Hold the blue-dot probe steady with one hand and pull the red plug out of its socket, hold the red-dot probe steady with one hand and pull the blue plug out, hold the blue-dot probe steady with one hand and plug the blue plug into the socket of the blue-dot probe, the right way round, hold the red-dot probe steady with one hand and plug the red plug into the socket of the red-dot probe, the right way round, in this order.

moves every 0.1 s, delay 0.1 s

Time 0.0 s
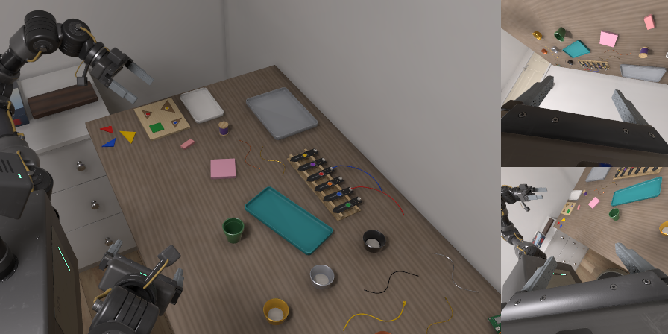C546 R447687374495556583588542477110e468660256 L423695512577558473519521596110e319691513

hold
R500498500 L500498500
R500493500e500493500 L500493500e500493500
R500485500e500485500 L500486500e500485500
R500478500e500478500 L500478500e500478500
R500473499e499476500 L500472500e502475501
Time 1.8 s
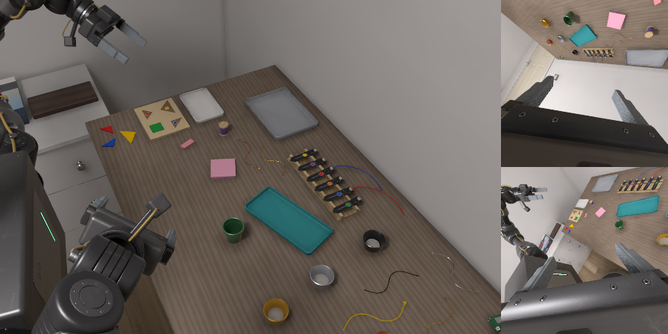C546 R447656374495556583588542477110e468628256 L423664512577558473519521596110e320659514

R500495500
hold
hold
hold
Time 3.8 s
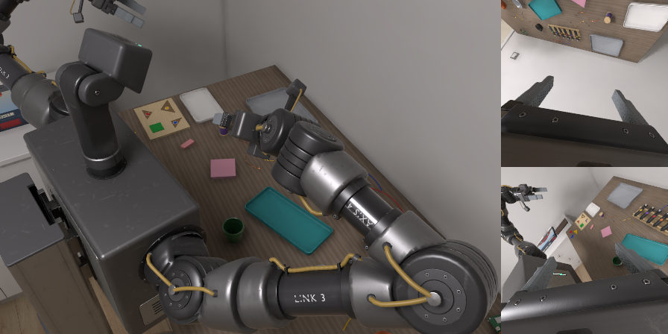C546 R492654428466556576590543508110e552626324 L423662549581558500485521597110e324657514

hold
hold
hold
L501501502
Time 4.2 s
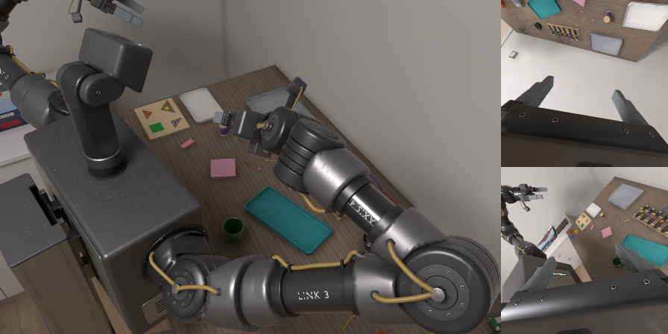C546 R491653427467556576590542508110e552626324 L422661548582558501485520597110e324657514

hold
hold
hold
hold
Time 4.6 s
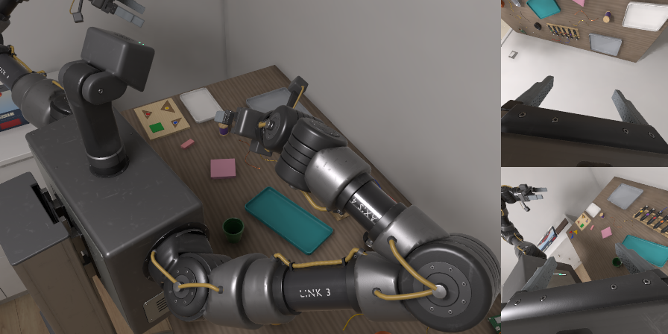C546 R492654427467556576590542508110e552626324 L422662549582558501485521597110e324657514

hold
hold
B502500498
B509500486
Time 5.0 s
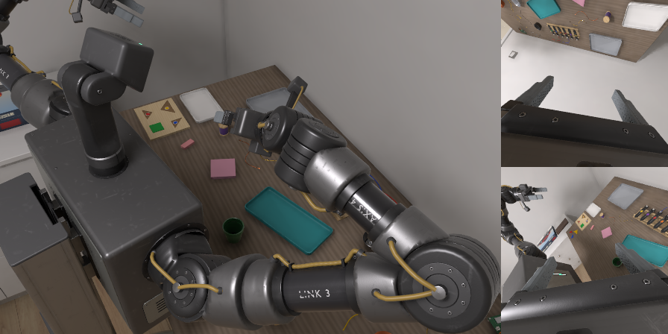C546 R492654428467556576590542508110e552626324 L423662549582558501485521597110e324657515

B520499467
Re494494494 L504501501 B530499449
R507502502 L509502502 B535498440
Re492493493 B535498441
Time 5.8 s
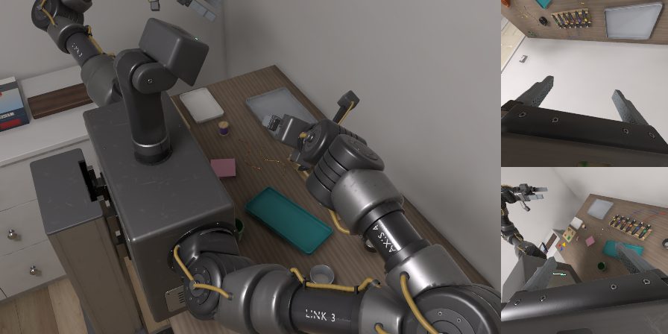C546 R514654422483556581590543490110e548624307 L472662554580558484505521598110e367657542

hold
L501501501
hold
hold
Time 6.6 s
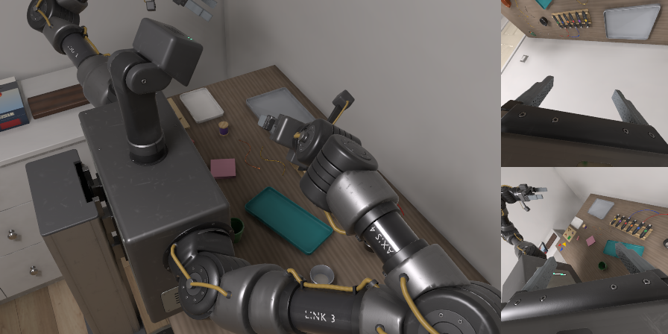C546 R513654422483556581590542490110e551626309 L469662555580558484504521598110e366657541

hold
R501498504502499499500 L503500498499498500500
R501495510506498498490 L505501496497496500488
R504489523512497497500 L512504493493491500500
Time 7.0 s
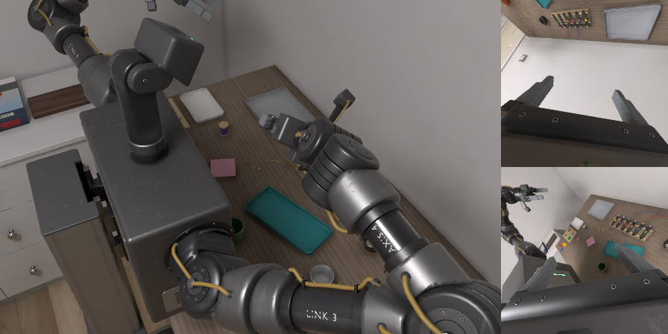C546 R513652424482552583591541493110e552626310 L471662554581557486501523597103e366657541

R508484537519496495479 L520507490488486500477
R515480552525498493500 L528510486483482500500
R521479562531501492480 L533512483480479501488
R530482566532507492500e534533554 L534514481478478502500
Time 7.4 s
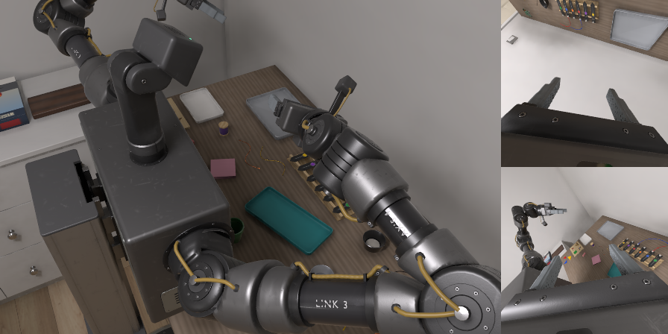C546 R518646441483529594594534506075e561632322 L479665549583556492481540590075e370661545

R537489566531513493485e534543561 L534516479476478503489
R545501561526520494500e529549565 L534517479474478503500
R549515556520525496486e524558569 L534518479474479504489
R550531548512530499500 L533519479474480505500e570523528
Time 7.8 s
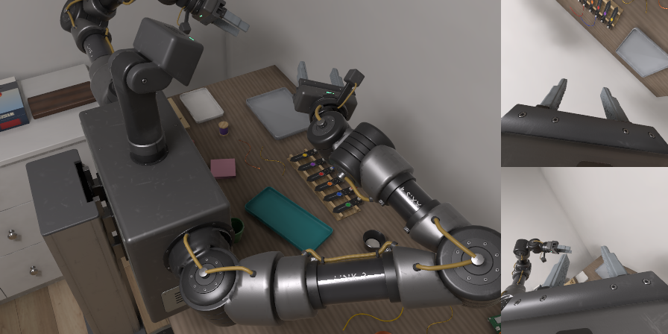C546 R533645465506496600597525495047e572649346 L492672541582558497457564563052e388667556

R550544541505532501486 L533520479473481506490e563512520
R543553531499530502500 L531520479475483507500e551499511
R534558522494527503500 L528519479476484508500e542494508
R525557516491523504500e490561552 L525518481479486508489e536491505
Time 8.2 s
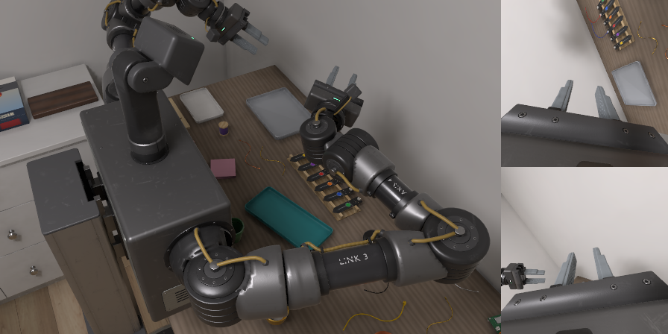C546 R551666479546497589586527456033e574669367 L506680533576565495438575523035e409669562

R519550511491519504500e480587550 L521516484482487507500e529491503
R515545507491516505500e473600544 L517515487485489507500e524492502
R514545505490514505500e469586533 L516513489487490506500e522492501
R510546503489513505500e471560524 L518514487486490507489e523491501
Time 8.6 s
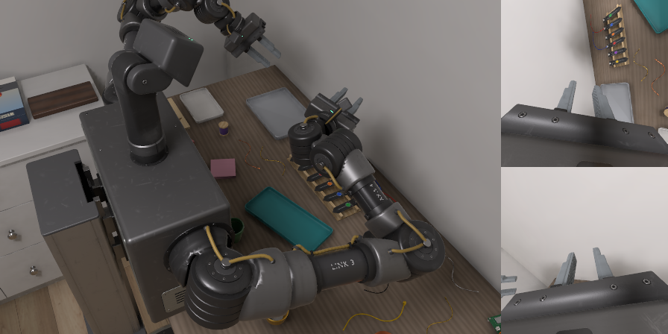C546 R557683482562511578574525437033e566700383 L513686528571570493430571498024e420666563

R507560502486514506500e468554522 L522519483483487510500e529489499
R505573501483516508500e464553520 L527523480479484512496e536485498
R502581499481515509500e464549517 L530527478478481514500e540481496
R498582497481513509500 L530530478479480516500e541479493
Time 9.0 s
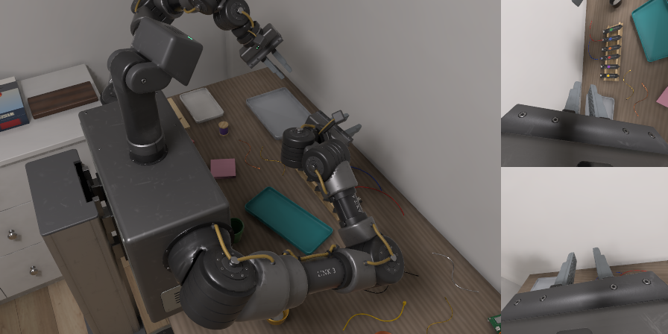C546 R559707482572530562560517422033e553720390 L522694521563577487424557469016e432661562

R493579495482511509500 L529529478481479517500e543476490
R490576493484510509500 L529530478482478517500e546479487
R489571492486507508500 L529531479484477518500e549484485
R490563492489505507500 L529532480486477518500e551488482
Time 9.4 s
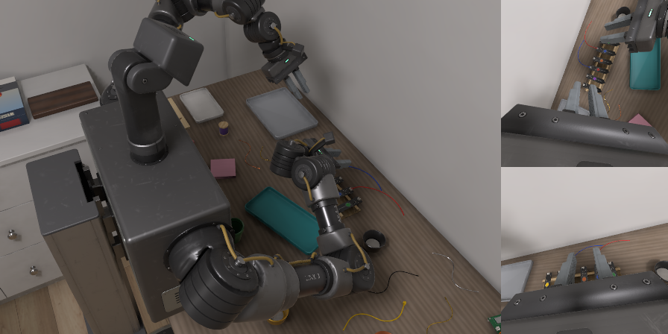C546 R556736480575550544548505412033e543731392 L533705513548586484428528437016e450653557

R492551494492504506500 L529532480488476518500e553493479
R493538495495503505500 L528533479490475518500e554498476
R495525496497502503500 L528534479491474519500e555497471
R496516497498501502500 L528535480493474519500e555500467
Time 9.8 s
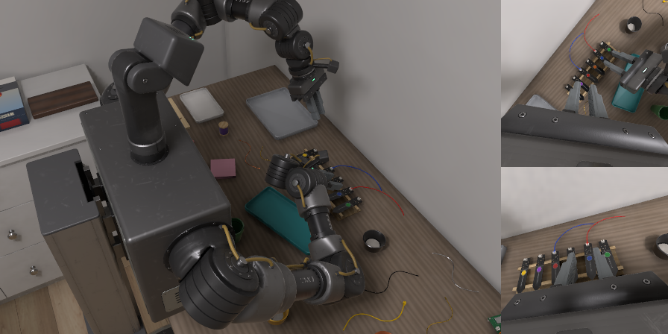C546 R553752478573558536544500410033e540735391 L544718505531594483449501414016e470651548

R498508499 L528535480495473518500e553500463
L528537480497472517500e553505459
L528536481499472516500
L527536482501472515500e549512452
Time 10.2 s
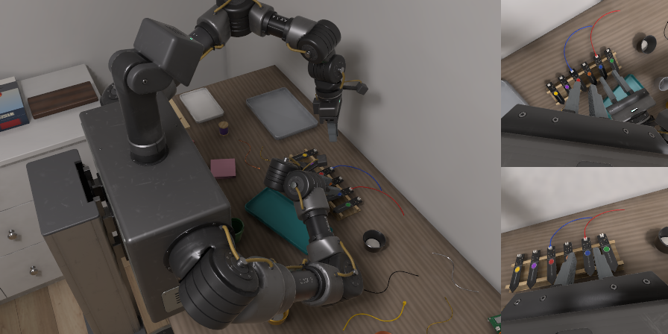C546 R552754478573559535544500410033e539736391 L555732498513598486484489402016e491653533

L526536482502473514500e545514449
L525534484503474512500e541518448
L523532485504477510500e536523448
L521529486504478509500e532521445
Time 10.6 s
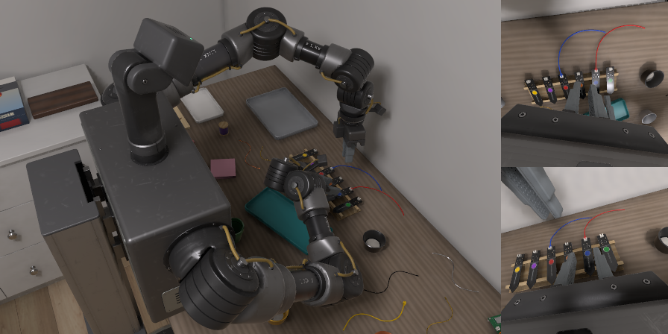C546 R553754478573559535544500410033e539736391 L564745492500600492520492402016e507660513

L518526488504481507500e526520447
L515521490504484505500e519518453
L511516493503489503500e513518463
Re500501500 L507510495502493502500e509514473
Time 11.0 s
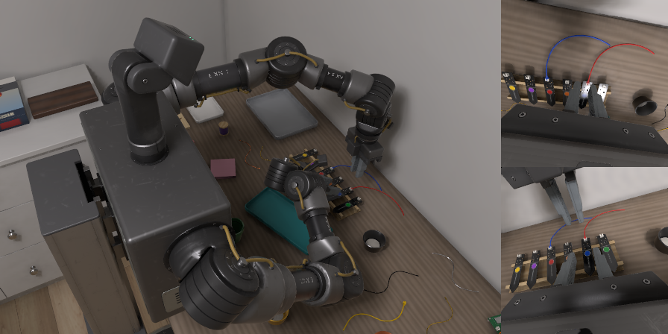C546 R552754478573559535544500410033e539736391 L570754488493600496541499409016e516667494

L504504498
hold
hold
hold
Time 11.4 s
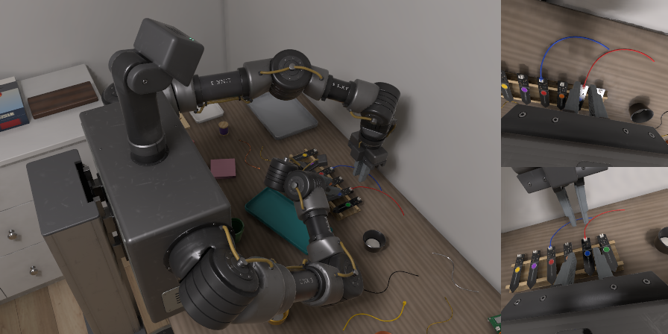C546 R553754478573559535544500410033e539736391 L571755487492600496544500410016e517669491

R501503500 L499501500
R502507500500501500500 L499503500
R503513500 L499506499
R503517500500502500500 L500508499500501501500
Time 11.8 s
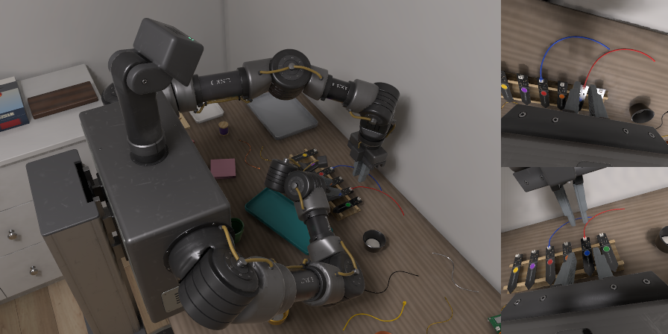C546 R553757478573559535543500410033e540735391 L571756487492600496544500410016e516670491

R504519500 L500510498
R504518501500501500500 L500511498499502501500
R503514500 L499511498
R501509501500500500496 L499510499
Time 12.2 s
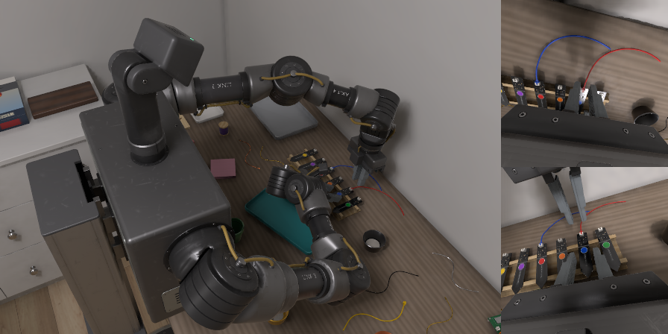C546 R555764478574559534541500409033e543732392 L571760486491599496542500409016e517673489

R500505501 L499508499500501500500
R500502500500500500487 L498507499
L498505498
R500500500500500500490 L499504499
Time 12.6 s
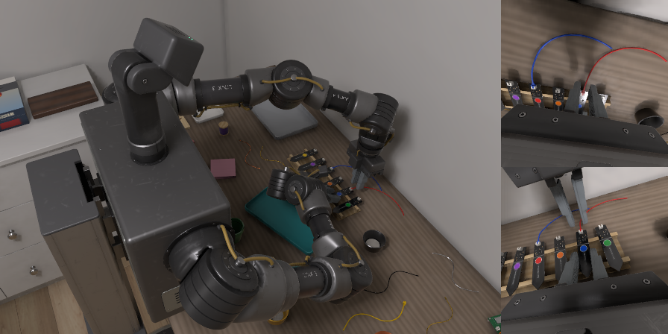C546 R555765478574559533541500409023e543732392 L570763486491599496541500409016e517675489

R500500500500500500490 L499503500
R499500500500500500490 L499503500
hold
hold
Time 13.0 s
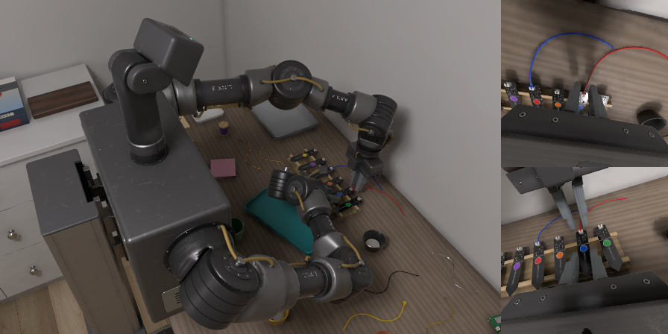C546 R555765478574559533541500409022e543732392 L570764486491599496541500409016e517676489

R500500500
hold
L500500500
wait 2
L498501498
L496501497
hold
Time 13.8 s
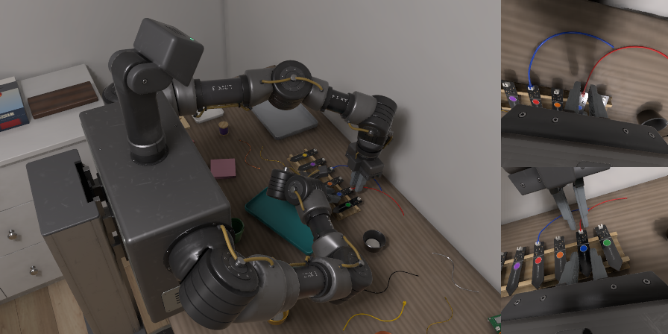C546 R555765478574559534541500409022e543732392 L570765485491599496541500409016e517676490

hold
hold
hold
L500500500500500501484
hold
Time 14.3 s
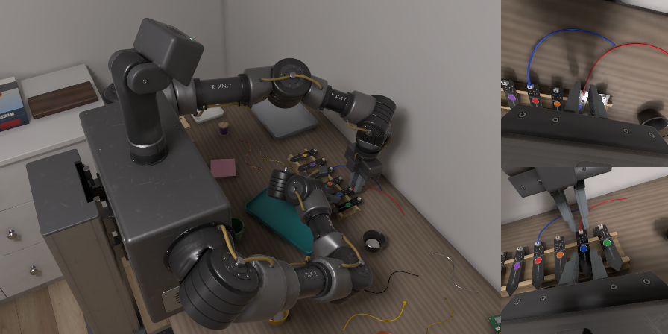C546 R555765479574559534541500409022e543732392 L569764485491599496541500409011e517675490

hold
hold
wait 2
L502500501
R499500499 L504500502
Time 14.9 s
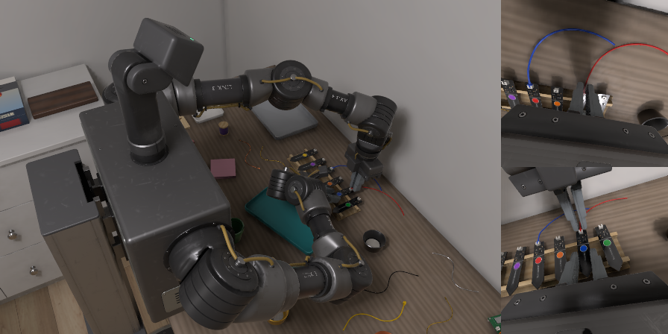C546 R555765479574559534542500409022e543732392 L569765485490599495541500409007e517676489

L506500502
L507500503
R498500500 L508500504
R498500500 L507500504
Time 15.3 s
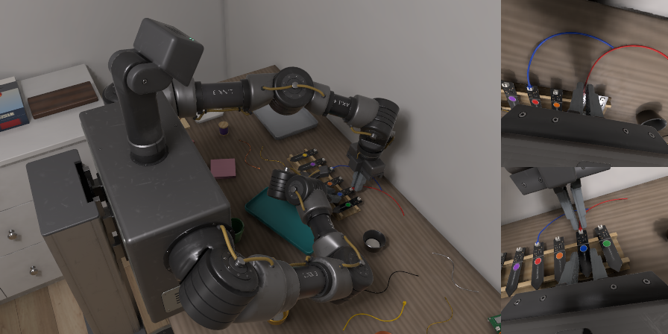C546 R555765478574559533541500409022e543732392 L572765486490599495541500409007e518678485

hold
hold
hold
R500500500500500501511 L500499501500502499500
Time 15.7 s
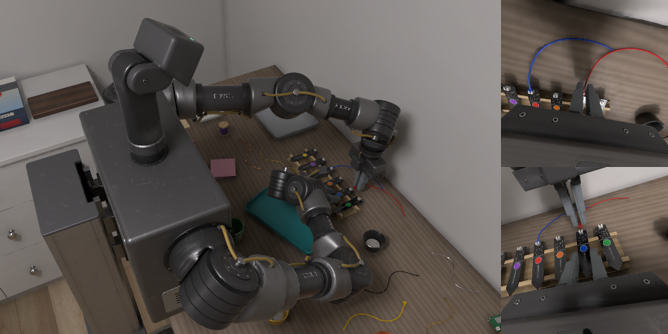C546 R555765478574559533541500409022e543732392 L572765486490599496541500409007e518679483

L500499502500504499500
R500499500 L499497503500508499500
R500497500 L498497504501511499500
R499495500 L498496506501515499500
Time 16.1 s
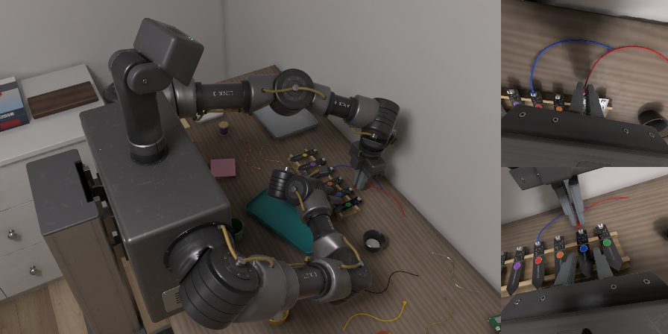C546 R555764478573559533541500409033e543732392 L572764488491600497533500405007e518677486

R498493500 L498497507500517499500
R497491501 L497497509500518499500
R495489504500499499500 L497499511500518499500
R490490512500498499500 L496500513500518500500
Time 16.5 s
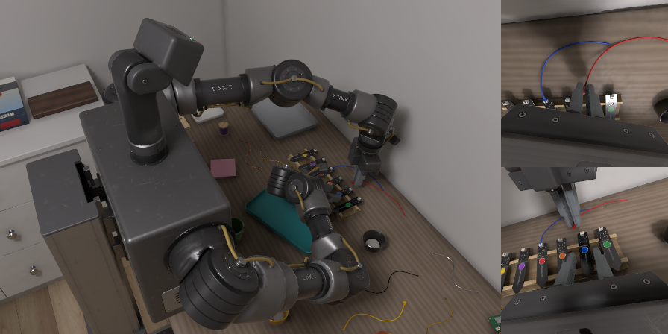C546 R553761479573559534542500409033e542733392 L571763491492600499507500400007e517673490

R485492521500497500500 L496501514500519500500
R481495530500495500500 L496502514500519499500
R478497535500494500500 L496504514500518499500e497499514
R479498534500495500500 L496507512500515498500e496503516
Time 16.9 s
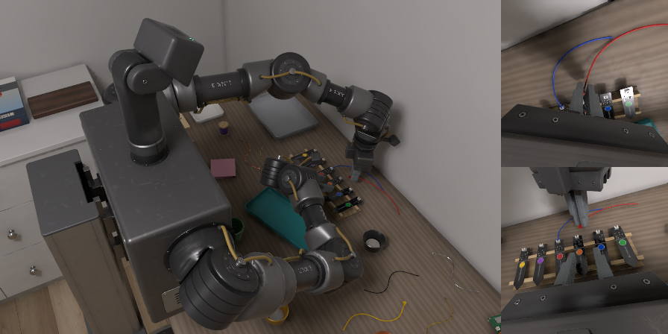C546 R547759489571559538547500412033e538730401 L570764496493600501485500401007e516672495

R483499528500496500500 L496509511500513497500e494505520
R489499518500497500500 L497510508499509497500e494503518
R493501509 L498511506499506497500
L499508503500503498500
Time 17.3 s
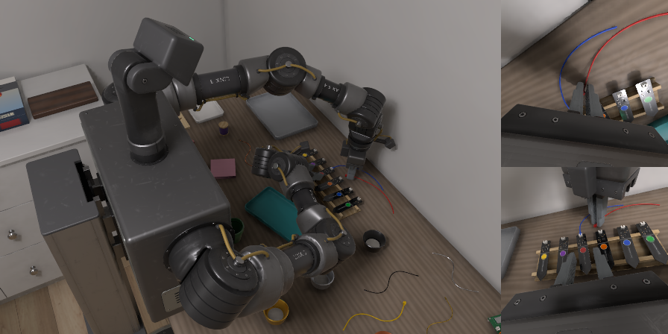C546 R542759497570559540550500414033e535726408 L569768500496600501472500404007e514673501

L500505500
R500499500 L500502500
hold
hold
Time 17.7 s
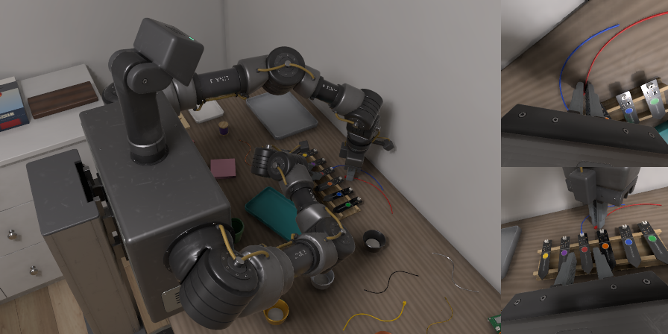C546 R542759497570559541550500414033e535726408 L569769500497600502471501404007e513674502

hold
L500500500500500500510
L500500500500500500509
hold
hold
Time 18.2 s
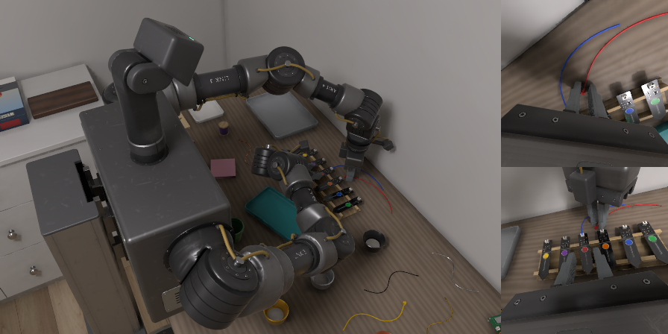C546 R542759497570559541550500414033e535726408 L569769500497600501471501404016e513674502

L500498500
L500497500
L500493499
L499490499
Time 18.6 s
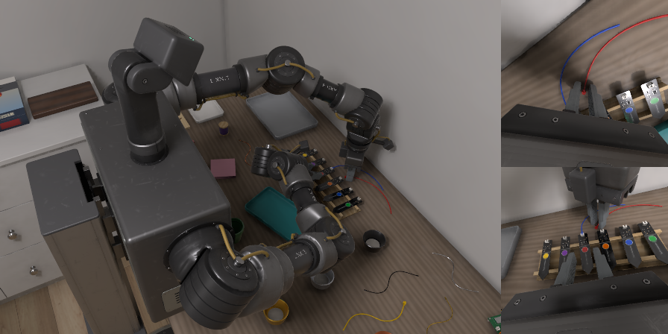C546 R542759497570559541550500414033e535726408 L568768500497600501471501404016e513673502

L499487500500499500500
L498487502500496500500
L497489503499492501500
L496491504499488501500
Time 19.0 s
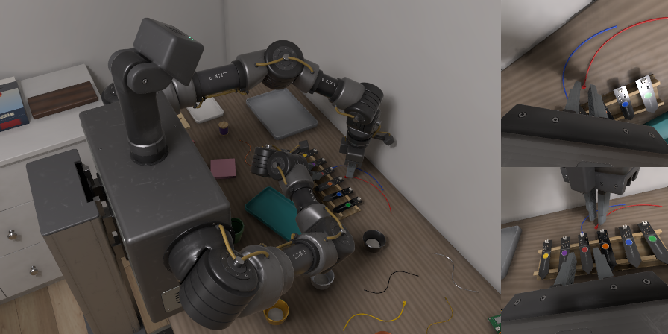C546 R542759497570559541550500414033e535726408 L568763500497600501476500403016e512670504

L495494505499485502500
L494496507500482502500
L493498508500480502500
L493498508500479502500
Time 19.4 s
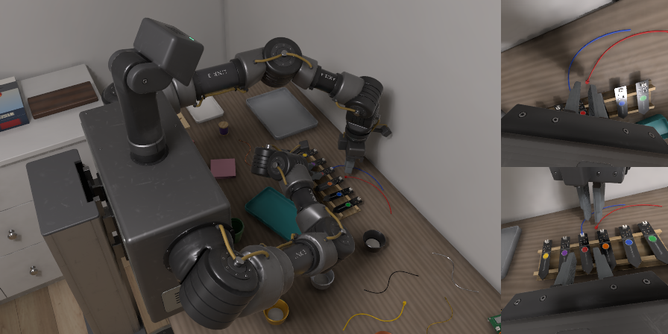C546 R542759497570559541550500414033e535726408 L566762503495600500498499400016e511670506

L493499507500480502500
L494499507500480502500
L493498507500480502500
L494497507499480502500
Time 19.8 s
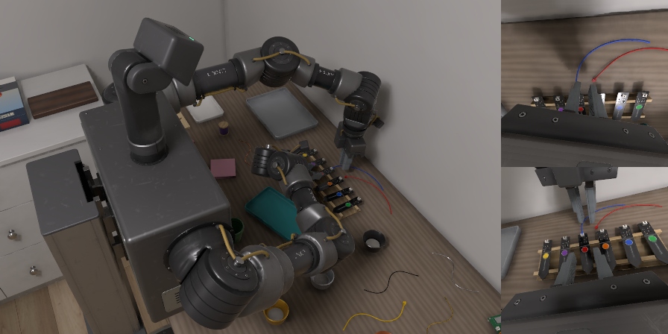C546 R542759497570559541550500414033e535726408 L563761506493600498525500403016e510672509

L494498507499481502500
L495498506499483501500e495499508
L495499505500486501500e496494507
L497499503500490501500
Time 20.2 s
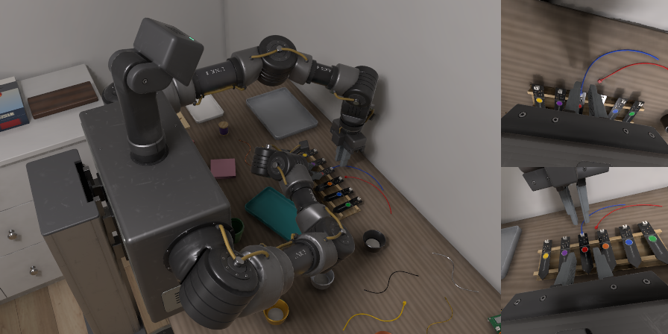C546 R542759497570559541550500414033e535726408 L561760508492600495546499411016e509671512

L498499501
L499500500500498500500
hold
hold
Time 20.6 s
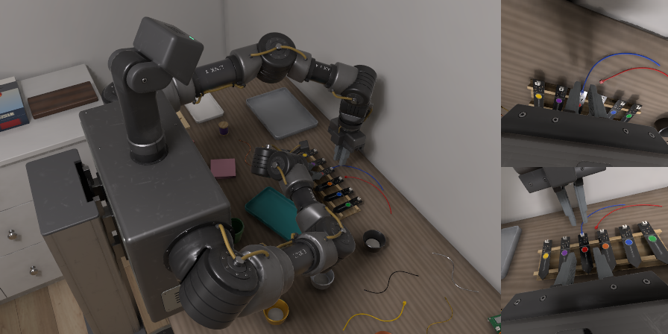C546 R542759497570559541550500414033e535725408 L561760508491599495551500414016e508671512

hold
R501503500
R503506501 L499500499
R504509502 L499501499
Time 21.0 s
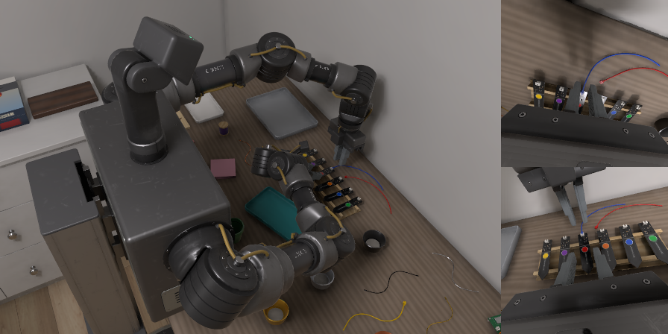C546 R542760497570559541550500414033e536725408 L561760508491599495551500414016e508671512

R504510503500499500500 L498502499
R503510503 L498502499
R503509502500500500496 L498503499
R502507501500500500500 L498503498
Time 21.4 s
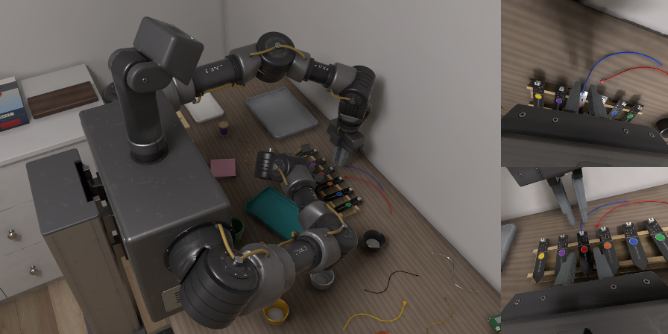C546 R544764499570559541551500414029e537723409 L560761508492599495551500414016e508671513

R500503500500500500488 L498504498
R500501500 L498504499
R500500500500500500490 L498505499
R500501500500500500490 L498504499
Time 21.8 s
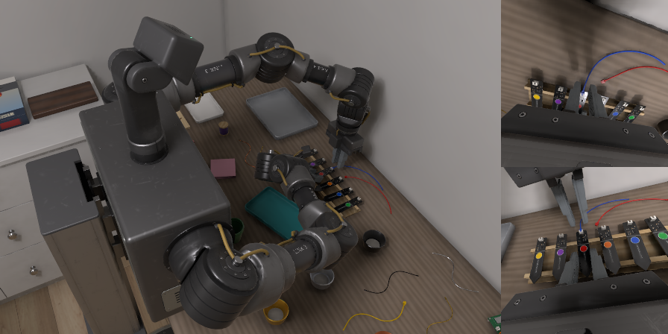C546 R544765499570559541551500414022e537723409 L559763508491599495551500414016e508672514

R500501500500500500490 L499504499
hold
L500502500
L500501500
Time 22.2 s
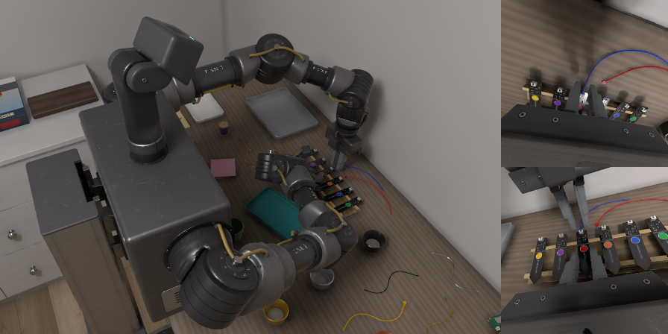C546 R544765499570559541551500414022e537722409 L559764507491599495551500414016e508673514

hold
hold
hold
L498500499
L496501497
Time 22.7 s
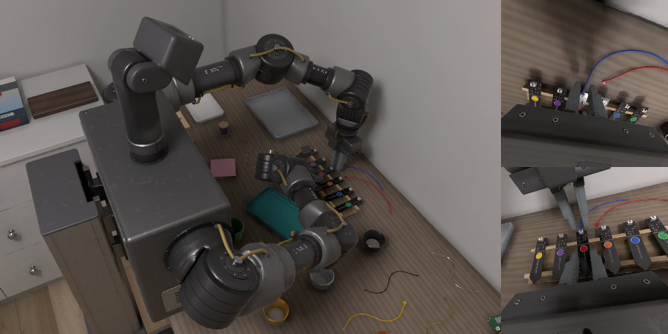C546 R544765499570559541551500414022e537722409 L559764507491599495551500414016e507673514

hold
hold
hold
L500500500500501501484
hold
